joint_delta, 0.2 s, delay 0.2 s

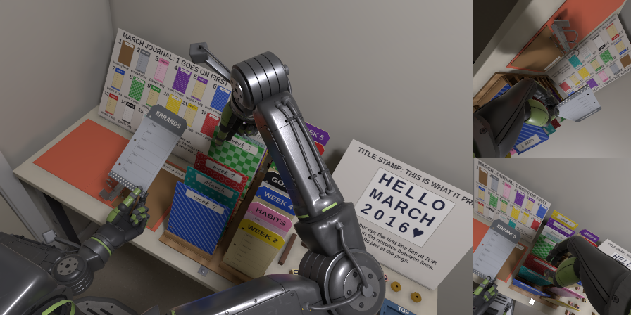R joints 92 46 -63 106 82 -97 61, 473 -168 360, -21 19 -96, 98 0 -21, 16, tips 15 31 124, 24 62 125, 7 62 125, -10 40 66, -21 40 59. L joints 11 11 -78 110 110 78 77, 376 -24 154, 84 -6 54, -54 2 84, 0, tips 16 -39 124, 23 -50 125, 6 -50 124, -10 -42 56, -22 -41 51. Torso joints 461. Base. Camera 62 -296 824, 62 13 -77, 42 -89 19

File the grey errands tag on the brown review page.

R448653482573467587413499t500500500i500500500m500500500r500500499l500499501 L475490553557671514450501t505468482i494518491m498515490r499500501l500500500 B500500500
